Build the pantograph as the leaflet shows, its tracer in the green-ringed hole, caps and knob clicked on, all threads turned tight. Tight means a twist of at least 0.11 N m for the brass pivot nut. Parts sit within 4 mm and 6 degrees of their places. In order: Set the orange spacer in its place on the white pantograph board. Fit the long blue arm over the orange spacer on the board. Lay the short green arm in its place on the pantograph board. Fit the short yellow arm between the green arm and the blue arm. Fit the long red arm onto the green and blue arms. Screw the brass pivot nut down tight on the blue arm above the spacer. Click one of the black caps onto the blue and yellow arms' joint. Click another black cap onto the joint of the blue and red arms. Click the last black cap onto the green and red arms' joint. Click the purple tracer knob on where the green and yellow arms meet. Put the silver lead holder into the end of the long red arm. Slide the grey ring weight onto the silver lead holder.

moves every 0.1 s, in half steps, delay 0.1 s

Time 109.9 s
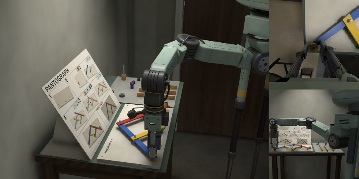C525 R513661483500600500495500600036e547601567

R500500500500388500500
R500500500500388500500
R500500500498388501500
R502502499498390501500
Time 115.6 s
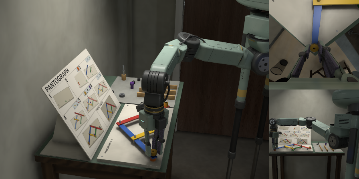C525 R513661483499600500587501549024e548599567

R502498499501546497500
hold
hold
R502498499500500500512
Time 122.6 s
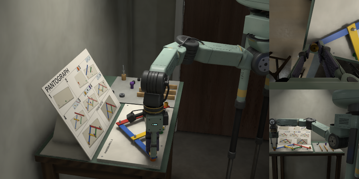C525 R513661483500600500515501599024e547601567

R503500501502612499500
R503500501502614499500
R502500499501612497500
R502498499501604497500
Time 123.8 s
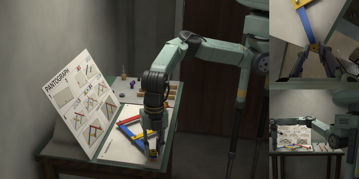C525 R513661483500600500598500520032e549597566

hold
hold
R500500500500474500500
R500500500498432501500
R500502500498402501500
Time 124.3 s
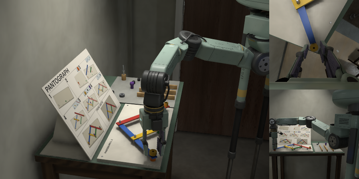C525 R513661483500600500596500527036e549597566

R500502500500390500500
R500500500500386500500
R500500500500386500500
R500500500498388501500
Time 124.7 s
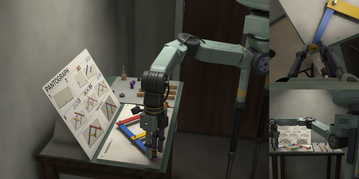C525 R513661483500600500552500585036e548600567

R500500500498388501500
R500500500500390500500
R500500500500388500500
R500500500500388500500
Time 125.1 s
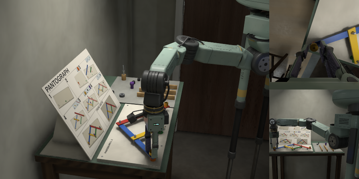C525 R513661483500600500475500597036e547602567

R500500500498386501500
R500500500498386501500
R500500500500388500500
R500500500500390500500
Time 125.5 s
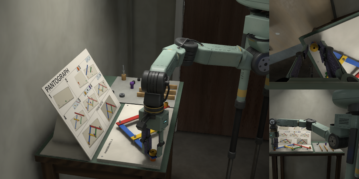C525 R513661483500600500413500549036e547604567

R500502500500386500500
R500500500500386500500
R502500499500388500500
R502500499500386500500
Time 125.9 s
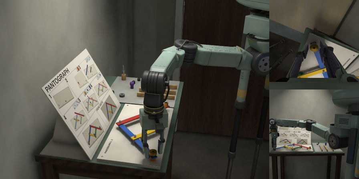C525 R513661483500600500404500472036e546606567

R500500500500388500500
R498500501500388500500
R500500500497386499500
R500500500499386498500
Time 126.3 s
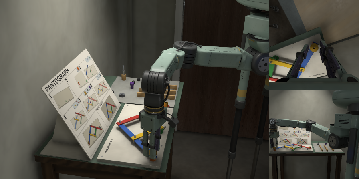C525 R513661483500600500454500411036e546607567

R500500500500388500500
R500500500498390501500
R500500500498388501500
R500500500500410500500
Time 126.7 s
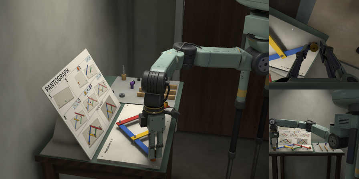C525 R513661483500600500532500405036e546608567

R500500500500452500500
R500500500
hold
hold
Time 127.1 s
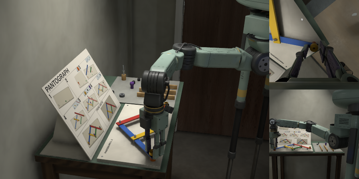C525 R513661483500600500567500426036e546609567

R500500500500500500464
hold
hold
hold
hold
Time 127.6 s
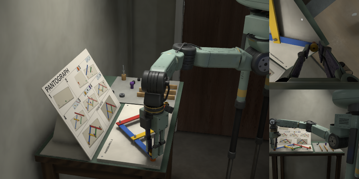C525 R513661483500600500567500426025e546609567

hold
hold
hold
hold
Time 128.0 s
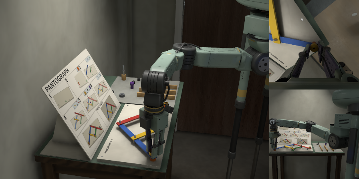C525 R513661483500600500567500426024e546609567

hold
R500500500500546500500
R500500500502590499500
R500500500502612499500
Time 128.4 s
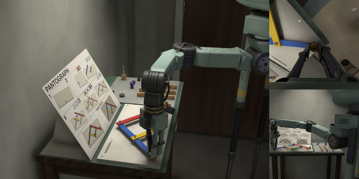C525 R513661483500600500550500413024e546609567

R500500500502610499500
R500500500502612499500
R500500500502614499500
R500500500502612499500
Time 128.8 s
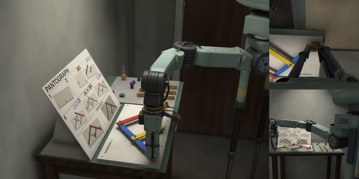C525 R513661483500600499463500407024e546607567

R500500500502612499500
R500500500502610499500
R500500500502612499500
R500500500502612499500
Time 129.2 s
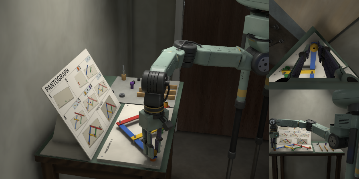C525 R513661483500600499412499452024e546606567

R500500500502612499500
R500500500501612497500
R502500499501614497500
R503500501502612499500
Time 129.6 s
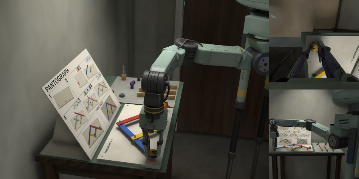C525 R513661483500600500405500531024e547604567

R503500501502610499500
R503500501501612497500
R502500499502612499500e503500501
R502500499502612499500
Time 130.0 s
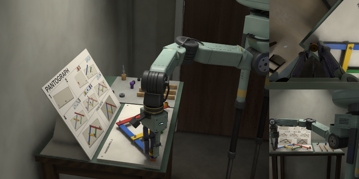C525 R513661483500600500456500590024e547602567

R502500499500614500500
R502500499500612500500
R502500499499604498500
R502500499499568498500
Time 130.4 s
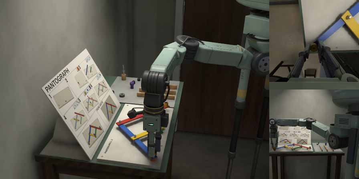C525 R513661483500600500541500591025e547601567

R500500500500528500500
hold
hold
R500500500502502499512
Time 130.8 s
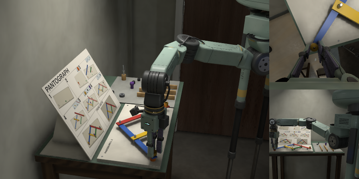C525 R513661483500600499551501586024e547601567

hold
hold
hold
hold
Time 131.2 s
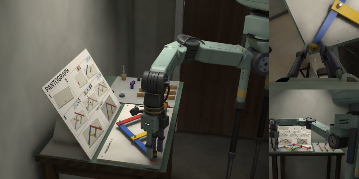C525 R513661483500600500552500585036e548601566

hold
R501474502500500500494
R499450509
R494442536501496502500
R491454567501494504500
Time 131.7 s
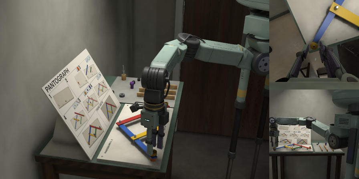C525 R513655484500600500552500585030e548597569

R486474595501494504500
R485490608501492504500
R486502610503492503500
R486504610503492503500
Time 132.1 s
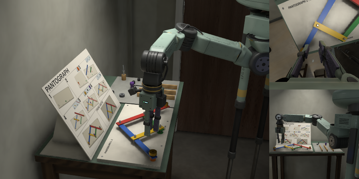C525 R511650501497600501548501588030e547592584

R485504613503492503500
R485502608503492503500
R486504610503492503500e514508595
R485504613504492505500e515524597
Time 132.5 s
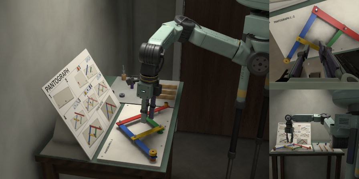C525 R508651524493600502543501590030e548590605

R486504610504492505500e521518590
R484502611504492505500e529510588
R485502613501492504500e536502585
R485504608501492504500
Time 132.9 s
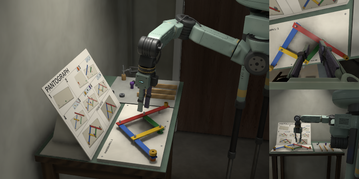C525 R504651547489599504537500593030e553593625

R482504611504492505500
R481502608504492505500
R481504608501492504500
R477504609501492504500
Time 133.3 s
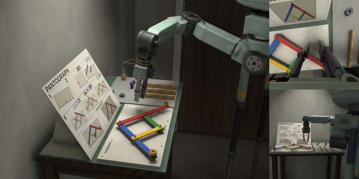C525 R501652570486599505532500595030e562593641

R472504609502492506500
R468502604502490506500
R460502605502490506500
R451504597502492506500
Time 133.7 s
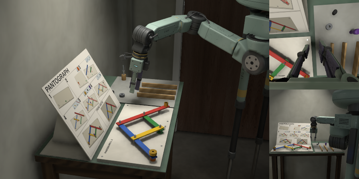C525 R495653593482598504525500597030e571596653

R435504588503492507500
R423506574503492507500
R417514559502492506500
R423526546501494504500
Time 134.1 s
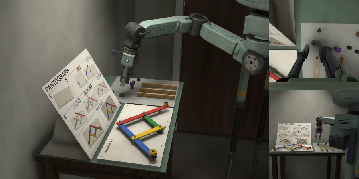C525 R480654613477597504519500598030e571601655

R450536525501496504500
R476540511
R494526500
hold
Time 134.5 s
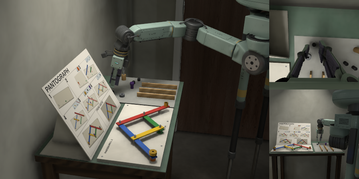C525 R472660618476597504516500599030e568605653

R499500498
hold
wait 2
R499500498
hold
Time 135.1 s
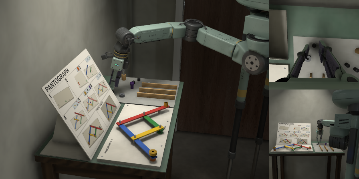C525 R471661618475597504516500599030e568605653

hold
hold
R500514500
R500528500
R500534500
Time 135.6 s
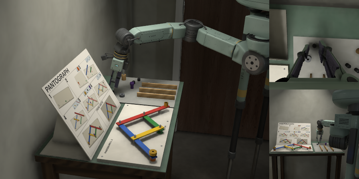C525 R471664617475597504516500599030e568606653

R500528500
R500516500
hold
hold
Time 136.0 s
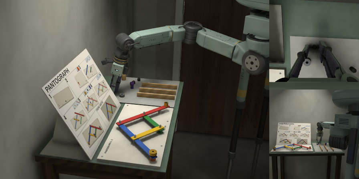C525 R471668617475597504516500599030e568608654

hold
R500500500500500500470
hold
hold
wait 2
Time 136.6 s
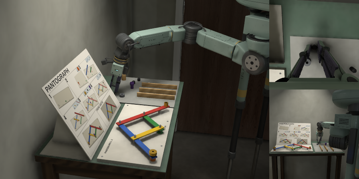C525 R471668617475597504516500599018e568608654

hold
hold
hold
hold
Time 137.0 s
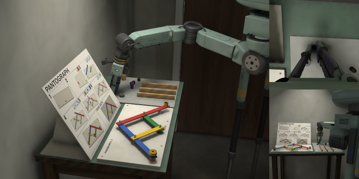C525 R471668617475597504516500599014e568608654

hold
R502474499
R509448496500498500500
R537434484500492500500
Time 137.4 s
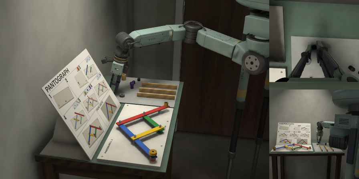C525 R471664617475597504516500599014e568607654

R565444467500488500500
R580464446500484500500e536480527
R581480427500480500500
R564492410499478498500
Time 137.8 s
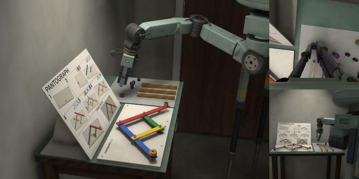C525 R487654607474596502505500600014e576600659

R544494396499478498500
R531494384499476498500
R523494385499478498500
R518492382499480498500
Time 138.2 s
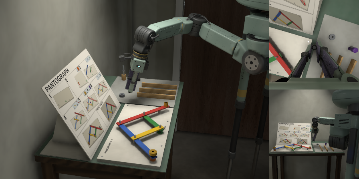C525 R494653588475597498491500600014e572599655

R513492382500480500500
R510492385498480501500
R507492386498480501500
R505492383498480501500
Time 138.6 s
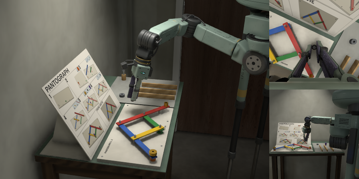C525 R496651563476597494476500597014e563597644

R505494383500480500500
R505494383500480500500
R504492385498482501500
R504492385498480501500
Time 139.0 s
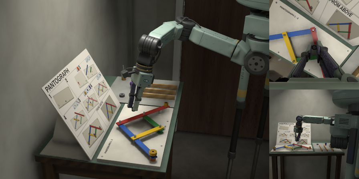C525 R497650539477597491463500593014e553596627

R505494383499480503500
R506506391501482502500
R505518404500484500500
R501532440498490501500
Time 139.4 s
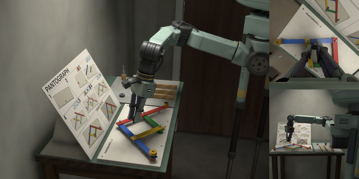C525 R499650516478597488451499587014e547597608

R500540472
R500530494
hold
hold
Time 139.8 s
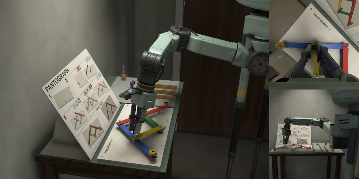C525 R499656510478597487448500586014e545600602

hold
hold
hold
R501500502
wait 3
R499504498
R499510498
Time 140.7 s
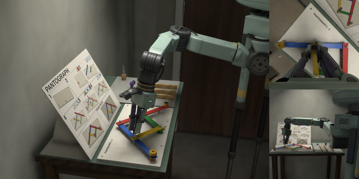C525 R499656510478597487448500586014e545600602

R500514500
R500514500
R500514500
R500514500
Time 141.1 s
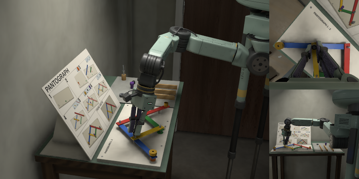C525 R499658510478597487448500586014e545601602

hold
hold
R500506500
R498510501
R497516499
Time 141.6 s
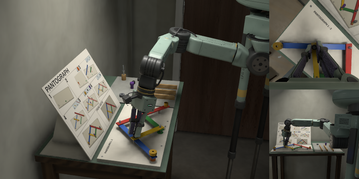C525 R499660510478597486448500585014e544602602

R497520499
R497524499
R497528499
R497530499
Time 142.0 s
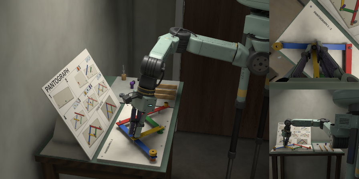C525 R499660510477596486448500585014e544602602

hold
R498518501
R501508502
R501500502
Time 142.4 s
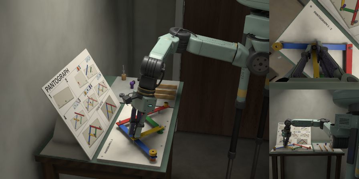C525 R499660509477596486448500585014e544603602

R501494502
R500492500
hold
hold
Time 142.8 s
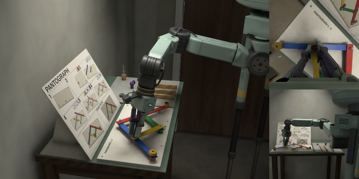C525 R499660510478597487448500586014e544602602

hold
R500502500
R500506500
hold
hold
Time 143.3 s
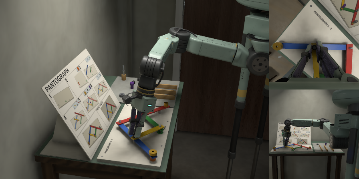C525 R499660510478597486448500586014e544602602

hold
hold
R500500500502498499512
hold
R500500500500500500500
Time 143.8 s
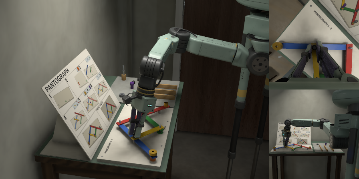C525 R499660510479597487448500585015e544602602

hold
hold
hold
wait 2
R501476502500500500504
